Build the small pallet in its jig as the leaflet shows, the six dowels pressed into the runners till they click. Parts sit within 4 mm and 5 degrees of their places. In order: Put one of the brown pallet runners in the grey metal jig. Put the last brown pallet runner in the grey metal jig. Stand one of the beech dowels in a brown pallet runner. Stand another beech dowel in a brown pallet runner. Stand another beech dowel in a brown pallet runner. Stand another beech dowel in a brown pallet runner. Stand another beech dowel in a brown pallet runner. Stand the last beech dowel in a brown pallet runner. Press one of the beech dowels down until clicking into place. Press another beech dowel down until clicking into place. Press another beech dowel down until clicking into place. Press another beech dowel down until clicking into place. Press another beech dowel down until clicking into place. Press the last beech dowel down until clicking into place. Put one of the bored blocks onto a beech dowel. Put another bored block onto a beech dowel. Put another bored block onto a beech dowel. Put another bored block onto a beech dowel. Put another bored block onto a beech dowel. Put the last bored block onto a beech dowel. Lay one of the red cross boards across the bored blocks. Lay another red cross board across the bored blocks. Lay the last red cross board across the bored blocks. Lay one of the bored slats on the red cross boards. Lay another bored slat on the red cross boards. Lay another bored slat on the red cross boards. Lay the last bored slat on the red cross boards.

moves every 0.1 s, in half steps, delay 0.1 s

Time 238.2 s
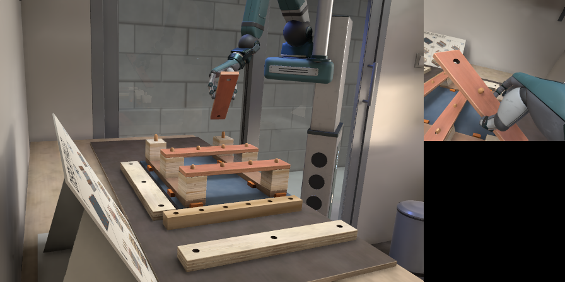C514 R514539574510586450402499478033t515514624i515579625m507545563e554412629

hold
R507498496499500498500
hold
hold
hold
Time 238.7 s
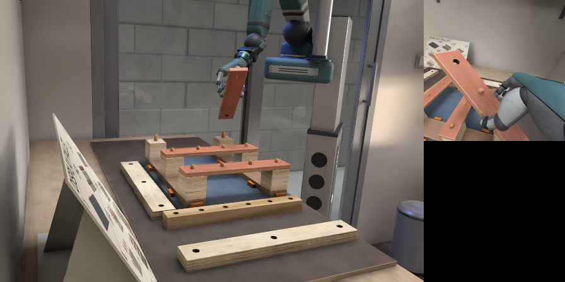C514 R519537573512584447403500477033t515514624i515579625m507545563e557410629

hold
B500500494
B500500484
B500500471
B500500460
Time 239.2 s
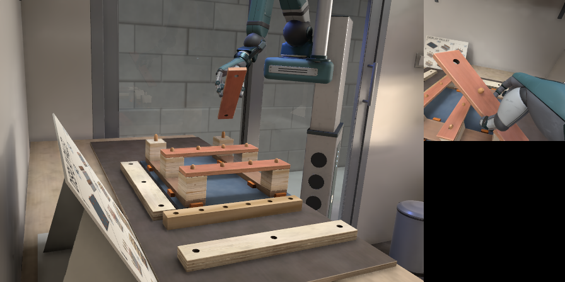C514 R517537574511584447402500479033t515514624i515579625m507545563e556410630

R498500501 B500500449
B500500439
R499498503 B500500432
R499498503 B500500426
B500500421
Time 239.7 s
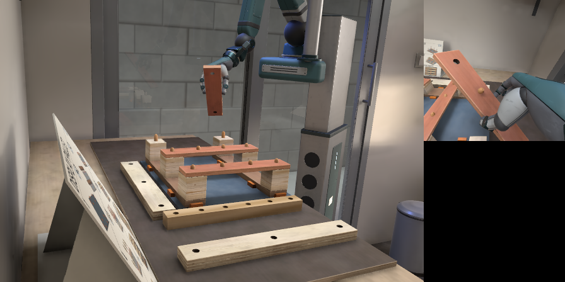C514 R503537591501584446400500498033t515514624i515579625m507545563e551410639

B500500418
B500500418
B500500419
B500500422
B500500427
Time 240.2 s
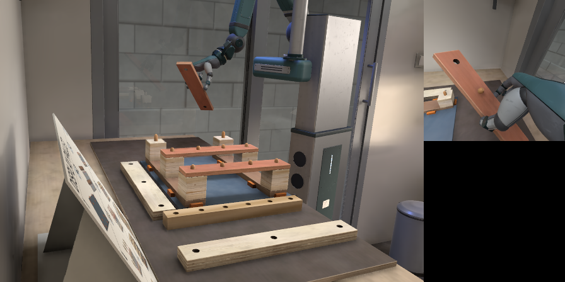C514 R488537623486584448404500527033t515514624i515579625m507545563e548410654

B500500433
B500500441
B500500451
B500500462
B500500473
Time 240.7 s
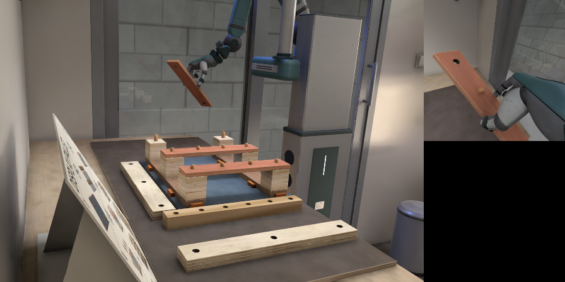C514 R482537650474584453412500548033t515514624i515579625m507545563e548410666

R502500499 B500500485
R501500497 B499500495
B494500501
B487500502
B479500501
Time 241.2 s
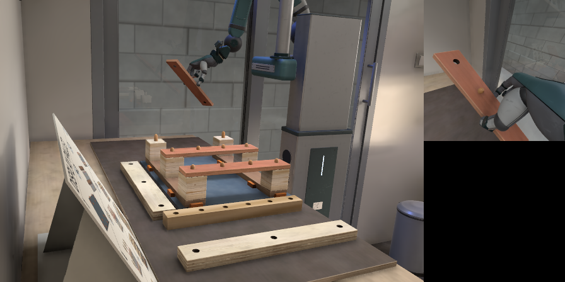C514 R482537655472584454415500552033t515514624i515579625m507545563e549410668

B472500501
R502498499 B465500501
B458500501
B452500500
B447500501
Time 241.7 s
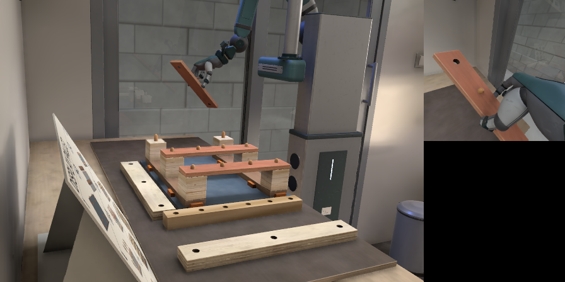C514 R488537640472584454415500552033t515514624i515579625m507545563e555410654

B442500501
B437500501
B433500501
B430500501
B427500501
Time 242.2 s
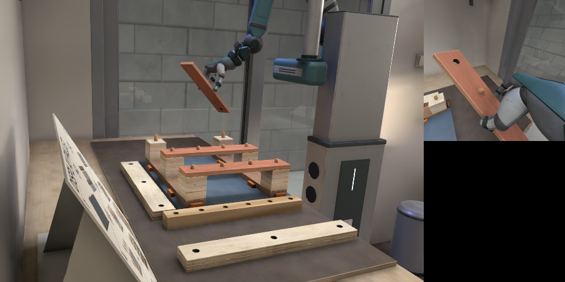C514 R500537612472584454415500552033t515514624i515579625m507545563e567410626

B425500501
B424500501
B424500501
B424500501
B425500502
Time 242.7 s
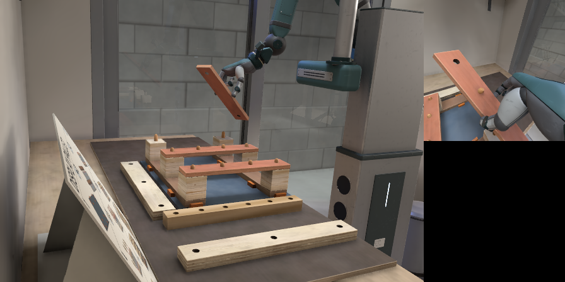C514 R516537576472584454414500552033t515514624i515579625m507545563e582410590

B426500502
B429500501
B432500501
B436500501
B440500501
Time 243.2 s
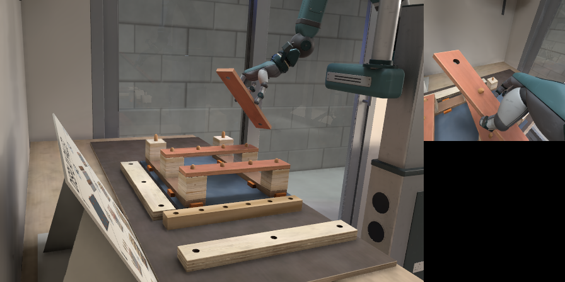C514 R531537541472584454414500551033t515514624i515579625m507545563e597410555

B445500501
B450500501
B456500501
B462500500
B469500500
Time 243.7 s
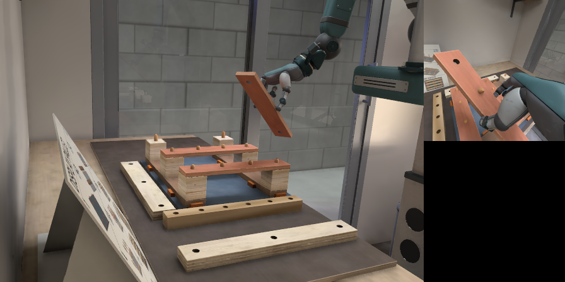C514 R542537515473584454414500551033t515514624i515579625m507545563e608410529

B476500500
B484500500
B491500500
B497500502
B500500509
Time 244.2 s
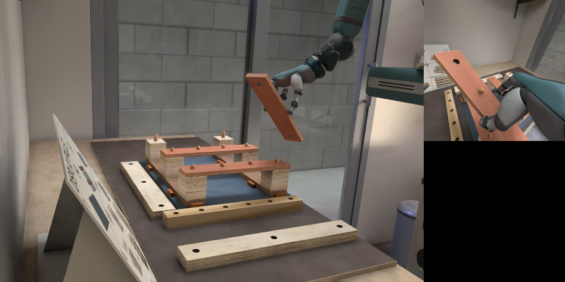C514 R546537504473584454414500551033t515514624i515579625m507545563e613410519

B501500521
B500500533
B500500544
R501500497 B500500554
B500500564
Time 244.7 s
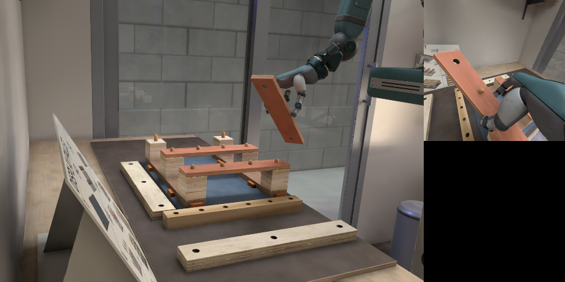C514 R547537494477584451410500543033t515514624i515579625m507545563e612410514

B500500571
R502498499 B500500576
R502498499 B500500580
B500500582
R502500499500500500500 B500500582
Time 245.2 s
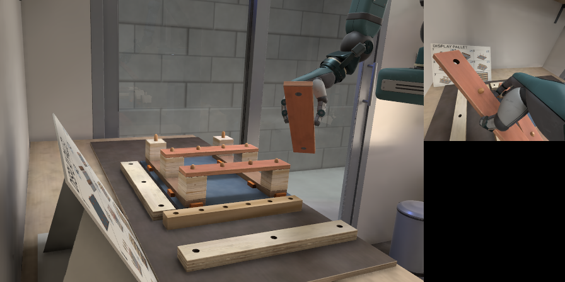C514 R555537464490584447402500519033t515514624i515579625m507545563e612410500

B500500580
B500500577
B500500572
R500498500 B500500564
B500500556
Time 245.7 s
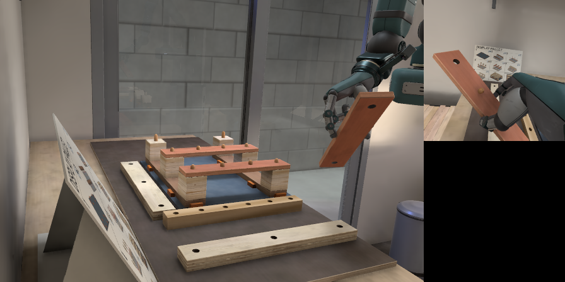C514 R572537435505584446400500491033t515514624i515579625m507545563e617410486

B500500546
R499498503 B500500536
B500500524
B500500512
R498500501
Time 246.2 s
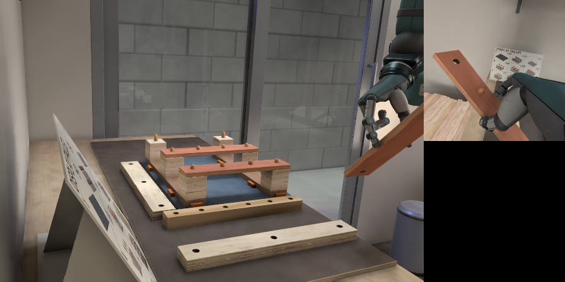C514 R585537422513584448403500475033t515514624i515579625m507545563e621410479

hold
hold
hold
R477500509500506500500
R450500519500512500500
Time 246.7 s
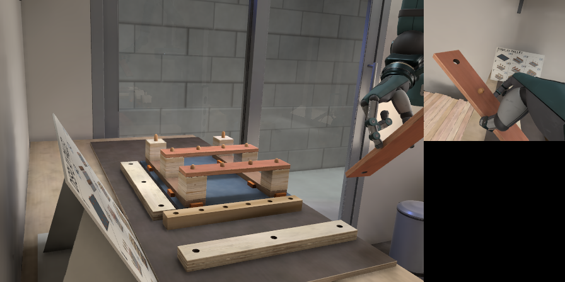C514 R585537421514584448403500475033t515514624i515579625m507545563e621410479

R423498531500518500500
R407498540500522500500
R399498550500524500500
R401500561500524500500
R406500569501524502500
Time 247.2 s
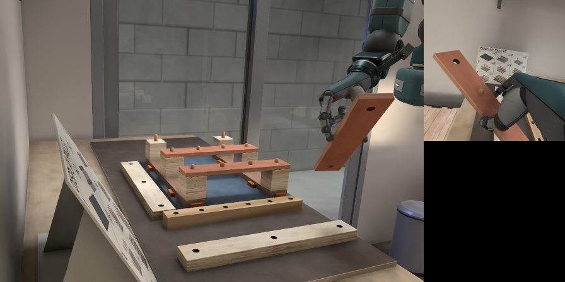C514 R563537430504584446400501493033t515514624i515579625m507545563e614412483

R412500578501524502500
R417498584500526500500
R423498589500526500500
R430498597502526499500
R435500601503524501500
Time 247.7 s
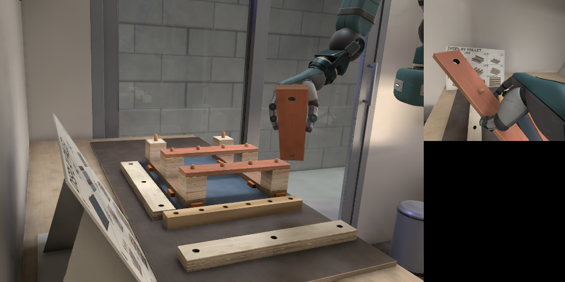C514 R542537450492584447401501515033t515514624i515579625m507545563e606413491

R439498603501524502500
R444500604501526502500
R449500609500526500500
R452500609502526499500
R455500610502524499500
